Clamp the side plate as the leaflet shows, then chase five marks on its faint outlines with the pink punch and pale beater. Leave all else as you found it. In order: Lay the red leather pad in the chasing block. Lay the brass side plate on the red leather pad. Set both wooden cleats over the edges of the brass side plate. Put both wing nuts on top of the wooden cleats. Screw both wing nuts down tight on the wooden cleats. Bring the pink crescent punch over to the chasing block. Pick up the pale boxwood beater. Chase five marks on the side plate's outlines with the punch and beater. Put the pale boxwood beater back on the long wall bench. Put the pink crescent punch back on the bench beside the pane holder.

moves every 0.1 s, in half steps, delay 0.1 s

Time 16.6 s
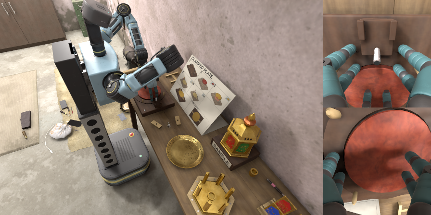C548 R482708479494599512459486590103t519433631i519552633m481552633r481434630e509605417 L469710508500600500591500542064t519540631i519460631m481463632r481536631e439616566

Ri500507498m500507498r500502500 Lm500497500r500503500
Ri500505498m500505498r500502500
Rt499500500i500503499m500503499 Lm500497500
Lm500498499
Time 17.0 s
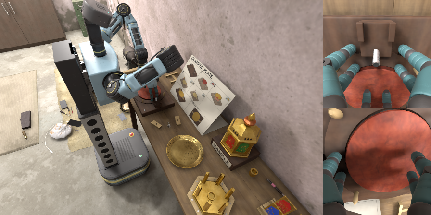C548 R483708478494599512459486590108t519437631i519561632m481561632r481436631e509605417 L469710508500600500591500542064t519540631i519460631m481461631r481539631e439616566

Lm500498499
hold
R498500501 L497500499m500501500
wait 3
R502458495t500505500i500494500m500494500r500506500 L501454497500502500500t500495500i500506500m500506500r500494500
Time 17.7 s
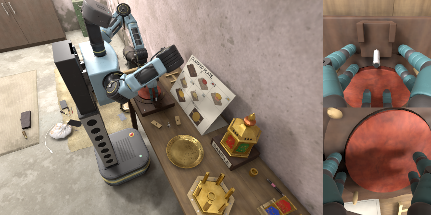C548 R482708478494599512459486590110t518437631i519563631m481563631r481437631e509605417 L469710508500600500591500542064t519540631i519460631m481460631r481540631e439616566

R505422484t500511500i500488500m500488500r500512500 L505414488500510500500t500497500i500505500m500505500r500495500
R521418453500502500500t500511500r500512500 L523410461499532498500t500485497i500522496m500523496r500477496
R537442418497504499500t500511500i500489500m500489500r500512500e490490377 L539438431497556499500t500472492i500540486m500541486r500459486
R552470391497508499500t500511500i500489500m500489500r500512500e494518355 L556470407497576499500t500495500i500504500m500504500r500496500
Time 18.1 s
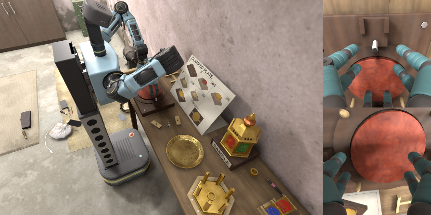C548 R484700477495599513460486590092t518446632i519554632m481554632r481446631e508603409 L470701507501600500593500537052t519535631i519467631m481467631r481533631e436612566

R558488384496508500500t500511500i500489500m500489500r500512500e497548343 L563488399497582499500t500504502m500491503
R542496410t500511500i500489500m500489500r500512500e498554380 L548496422497564499500
Rt500511500i500489500m500489500r500512500
R505500479497502499500t500511500i500489500m500489500r500512500 L507500483
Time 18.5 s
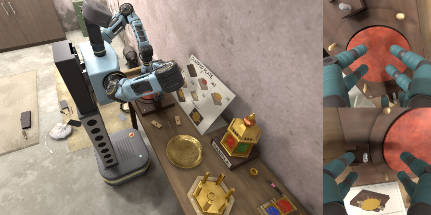C548 R492696460495599512463487592067t518459632i519542632m481542632r481459631e508608386 L479697493500600499600500497037t519528631i519475630m481475630r481525630e447613557

Rt500504500i500490500m500490500r500505500
Rt500505500i500495500m500495500r500505500
Rt500502499i500498499m500498499
Rt500509498i500489498m500489498r500513498
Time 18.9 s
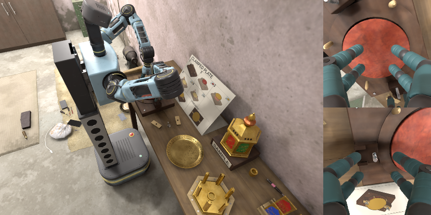C548 R493696458495599511463488592048t518468632i519531632m481531632r481468631e508610383 L480697491500600498600500491042t519529631i519471631m481471631r481528631e449614555

Rt500501500i500498500m500498500r500501500
Rr500499500
Rt500498501
Rt500499500i500502500m500502500
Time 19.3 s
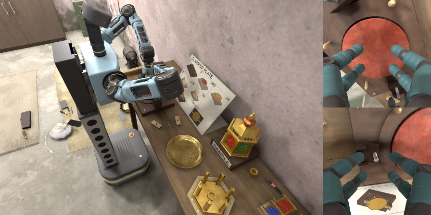C548 R493696458495599511464488592039t518472631i519527631m481527631r481473631e508610383 L481697490500600498600500491042t519529631i519471631m481471631r481528631e449614555

hold
hold
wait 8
B500497500
B499488500
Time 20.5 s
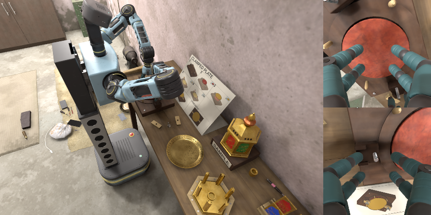C548 R493696458495599511464488592042t518471631i519529631m481529631r481471631e508610383 L481697490500600498600499491042t519529631i519471631m481471631r481528631e449614555

B497476500
B496464500
L500498491 B495453500
B494445500
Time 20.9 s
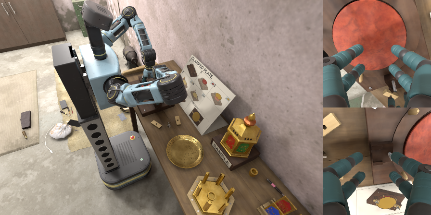C548 R497696447495599511464488592042t518471631i519529631m481529631r481471631e510610374 L484697480501600498600499491042t519529631i519471631m481471631r481528631e452614546

B494441500
B494441500
B494443500
B494448500
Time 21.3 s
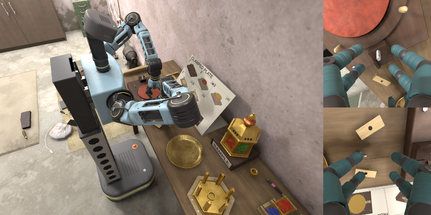C548 R505696423495599511464488592042t518471631i519529631m481529631r481471631e519610351 L493697456500600498600500491042t519529631i519471631m481471631r481528631e460614524

B495455500
B496465500
R496498504 B498477500
hold
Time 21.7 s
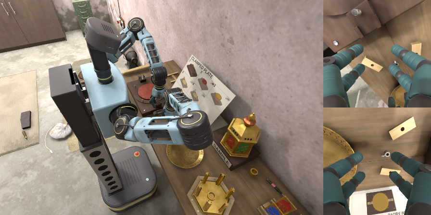C548 R511696405495599511464488592042t518471631i519529631m481529631r481471631e525610333 L499697438500600498600500491042t519529631i519471631m481471631r481528631e466614505

hold
hold
hold
hold
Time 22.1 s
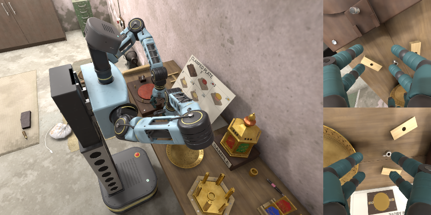C548 R511696406495599511464488592042t518471631i519529631m481529631r481471631e526610331 L498697439500600498600499491042t519529631i519471631m481471631r481528631e467614503

hold
hold
hold
hold
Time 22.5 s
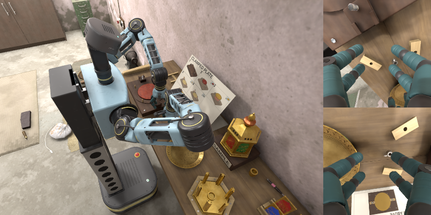C548 R512696405495599511464488592042t518471631i519529631m481529631r481471631e526610330 L499697438500600498600500491042t519529631i519471631m481471631r481528631e467614503

hold
hold
R522508455500502500500e494554436 L524506459499534498500
R544518410499506498500e474610374 L551514418496568497500
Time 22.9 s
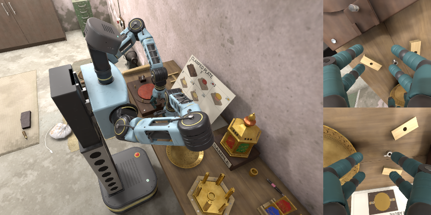C548 R512696405495599511464488592042t518471631i519529631m481529631r481471631e526610330 L499697438500600498600499490042t519529631i519471631m481471631r481528631e467614503

R563526372497510499500e444654331 L573520383496596496500
R570532355497510499500e411660341 L582522365495606494500
R570532350495512498500 L583522362494610492500
R568530351495512498500 L582522365493610490500
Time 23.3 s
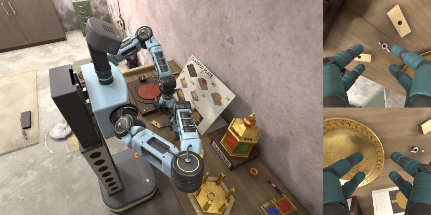C548 R522700387496599512467487594042t518471631i519529631m481529631r481471631e519630308 L510700421500600496583498444042t519529631i519471631m481471631r481528631e478619491

R562526361492512497500e382588421 L581520367495612489500
R557522373e397562447 L577520374495606489500
R548516391495508498500 L556514407495578491500
R538508411495506498500 L531510446496544493500
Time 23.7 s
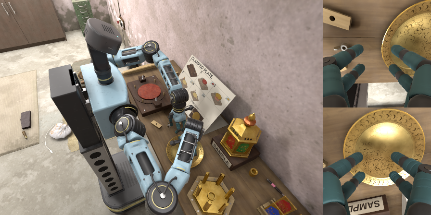C548 R532704365497599510473489596042t518471631i519529631m481529631r481471631e500646293 L523704400500600493538493408042t519529631i519471631m481471631r481528631e487630472

R524502441
hold
L498498501
hold
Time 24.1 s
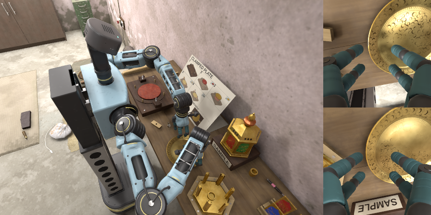C548 R536705356498600509475491596042t518471631i519529631m481529631r481471631e492650290 L526705396502600492525492404042t519529631i519471631m481471631r481528631e488633465

hold
hold
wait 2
R497498504
hold
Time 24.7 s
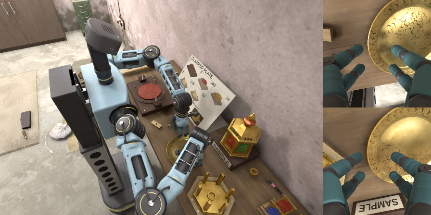C548 R537705356498600508475491596042t518471631i519529631m481529631r481471631e492650290 L526705396502600492525491404042t519529631i519471631m481471631r481528631e488633465

R497498504
hold
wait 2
R500524500 L501524502
R503548496 L503548501499502498500
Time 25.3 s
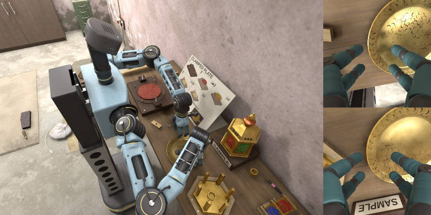C548 R537705356498600508475491596042t518471631i519529631m481529631r481471631e492650290 L526705396502600492525491404042t519529631i519471631m481471631r481528631e488633465

R503562496 L503562501
R501560497 L501560502
R498554501 L498556501
R496550502 L496550500
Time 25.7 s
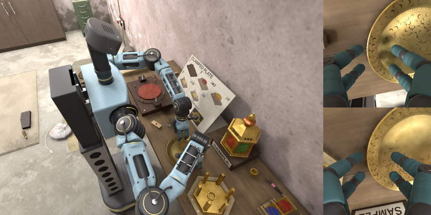C548 R537713356498600508475491596042t518471631i519529631m481529631r481471631e493649290 L527713396502600491525491404042t519529631i519471631m481471631r481528631e488637464

R496534509e518486504 L499536494
R494518514 L500518487
R493506521 L504506480
R492500524 L503500479
